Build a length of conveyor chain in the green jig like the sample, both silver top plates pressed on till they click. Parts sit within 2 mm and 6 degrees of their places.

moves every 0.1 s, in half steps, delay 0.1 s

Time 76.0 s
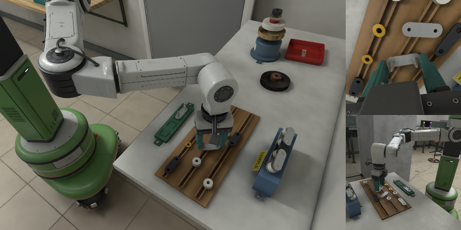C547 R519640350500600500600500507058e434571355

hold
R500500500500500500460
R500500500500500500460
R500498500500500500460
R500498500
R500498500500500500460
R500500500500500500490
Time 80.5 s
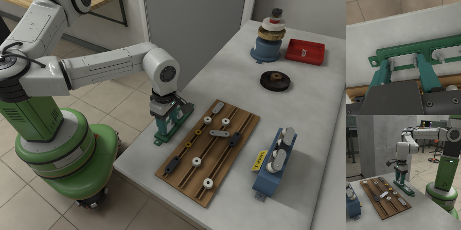C547 R486640371500600500555499583049e403570352

R500500500500500500510
R500500500500500498507
hold
R500500502500500500500
hold
R500500500
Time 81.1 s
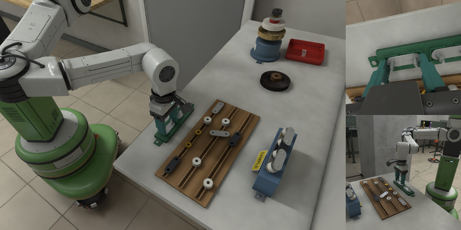C547 R486640371501600500555499583056e402571352

hold
hold
hold
R500482500
R500464498500502500500
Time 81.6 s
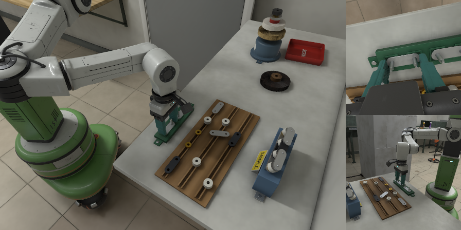C547 R486640371501600500555499583056e403571352

R501458485500512500500
R502464471500528500500
R504476458500548500500
R503490455500562500500e500494500
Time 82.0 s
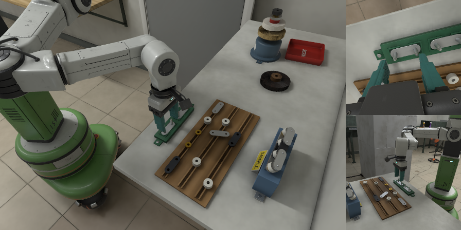C547 R487633367501600500566499575056e402567352

R505498452500570502500
R503498453500570502500
R503500455500570500500
R503498455500572500500
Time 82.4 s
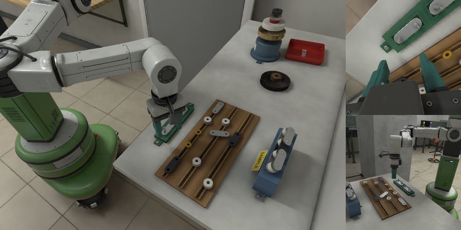C547 R488632357500600500594500534056e402567352

R505498452500572500500e504500499
R505500452498570500500
R505500454498570500500
R505500454500570500500
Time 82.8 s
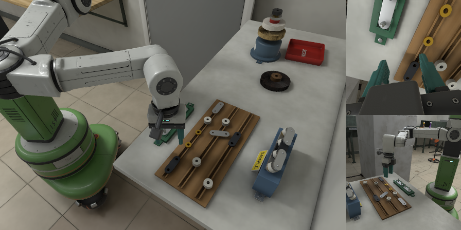C547 R489632347500600500599500483056e403568352

R504506448500564500500
R504512446500552500500
R503520465500530500500
R501526485500512500500e506508501
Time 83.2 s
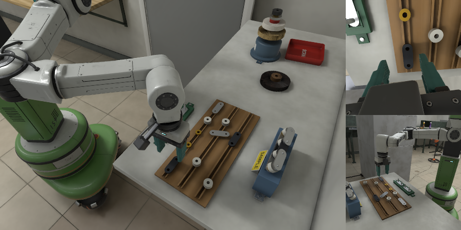C547 R490634337500600500583500444056e406571352

R499518496
R500506498
hold
hold
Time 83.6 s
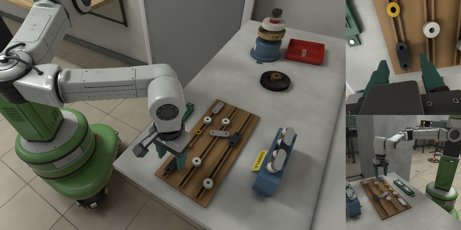C547 R490637336500600500581500442056e406571352

hold
R500512500500500500474
R500526500
R500530500
R500524500
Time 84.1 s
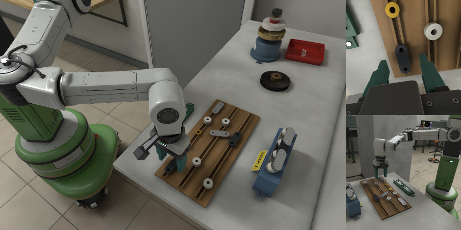C547 R490641336500600500581501442056e406574352

R500512500
hold
hold
hold
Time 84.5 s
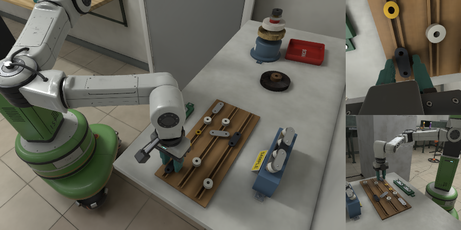C547 R490643336500600500581500442030e406575352

hold
hold
hold
R500500500500500500470
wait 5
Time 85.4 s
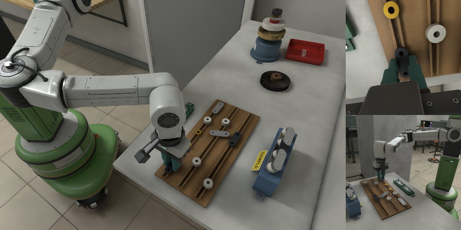C547 R490643336500600500581500442021e406575352

hold
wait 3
R500484500
R500468502
R499452504
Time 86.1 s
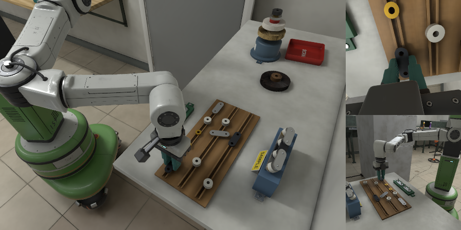C547 R490641336500600500581500442021e406575352

R498450513
R502460540500498500500e493474497
R506474570
R506488593500496500500
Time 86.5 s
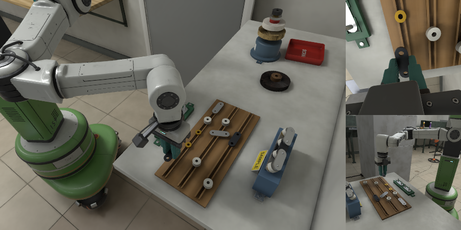C547 R490632341500600500582500442021e405570352

R505496601
R506500605e510504500
R506500605500496502500e516502499
R505502601e524504499
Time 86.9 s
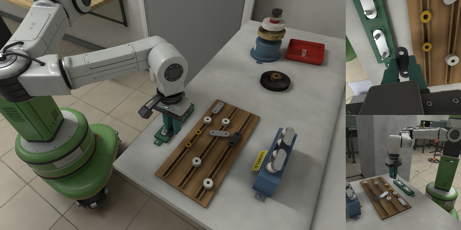C547 R492631365500600499583500444021e407570352

R504506591502498500500
R504512564
R503516536
R501512514
